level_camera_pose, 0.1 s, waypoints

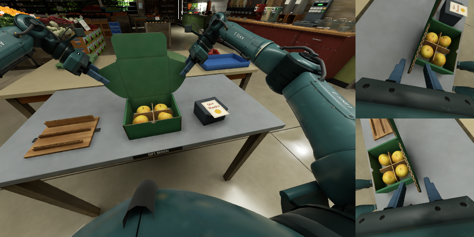R 23 214 542, -62 78 -4, -5 0 100, 44. L -296 215 464, 57 78 24, 40 -1 -92, 44. Base. Head -13 43. Camera 416, 0 69 73, 100 0 0
R506553385438578496495500600044 L426554366557578524540499408044 B500500500 E500500

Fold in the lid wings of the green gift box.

R506553385438579497495500600001 L426553366557578525541500409004 E500498
